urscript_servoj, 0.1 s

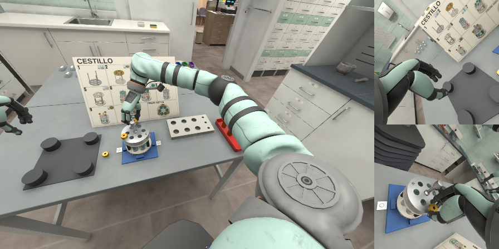R joints 85 50 -65 71 154 -100 -47, 542 -138 118, 0 0 -100, -41 91 0, 15, tips 12 26 104, 20 53 105, 5 54 105. L joints 119 63 -104 98 103 -54 60, 587 136 202, 0 0 -100, -94 34 0, 28, tips 13 -19 105, 20 -59 106, 5 -60 106. Torso joints 221. Base. Camera 141 -52 496, 52 -47 -71, -60 -79 9
servoj([1.4791, 0.8760, -1.1338, 1.2399, 2.6820, -1.7488, -0.8133]) # right
rq_move(207) # right
set_thumb([0.012, 0.026, 0.104]) # right
set_index([0.020, 0.053, 0.105]) # right
set_middle([0.005, 0.054, 0.105]) # right
servoj([2.0853, 1.0939, -1.8089, 1.7111, 1.8041, -0.9471, 1.0446]) # left
rq_move(167) # left
set_thumb([0.013, -0.019, 0.105]) # left
set_index([0.020, -0.059, 0.106]) # left
set_middle([0.005, -0.060, 0.106]) # left
set_torso([0.221])
set_base([0.000, 0.000, 0.0000])

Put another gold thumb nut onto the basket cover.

servoj([1.4418, 0.9650, -1.1263, 1.3908, 2.5320, -1.5058, -0.6501]) # right
rq_move(255) # right
set_thumb([0.012, 0.034, 0.102]) # right
set_index([0.019, 0.049, 0.104]) # right
set_middle([0.005, 0.050, 0.103]) # right
servoj([2.0861, 1.0936, -1.8090, 1.7117, 1.8037, -0.9476, 1.0459]) # left
set_middle([0.005, -0.060, 0.105]) # left
set_base([0.000, 0.000, 0.0001])
